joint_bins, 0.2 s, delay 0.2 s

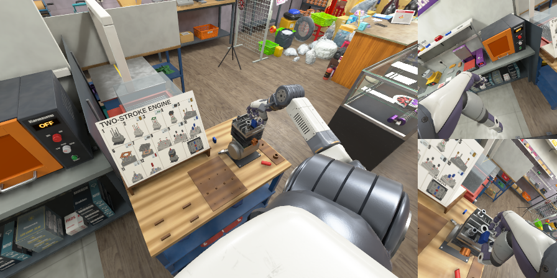R joints -15 48 38 90 57 -68 -14, 414 -637 258, 0 0 -100, 98 -20 0, 21, tips 17 22 106, 17 72 108, 6 44 74, -10 40 66, -21 39 59. L joints -13 67 52 117 85 -95 16, 395 466 514, 0 -17 -98, -100 -1 0, 96, tips 15 12 123, 21 -106 124, 4 -106 125, -13 -107 122, -28 -104 102. Torso joints 904. Base. Head -44 47. Camera 108 -56 815, 49 -48 -73, -70 -72 0

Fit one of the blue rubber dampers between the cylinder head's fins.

128 128 128 128 128 128 128 56 128 128 128 128 128 128 128 128 128 128 128 128 128 128 128 128 128 128 128 128 128 128 255 128 128 128 128 128 128 128 128 128 128 128 128 128 128 128 128 128 128 128 128 128
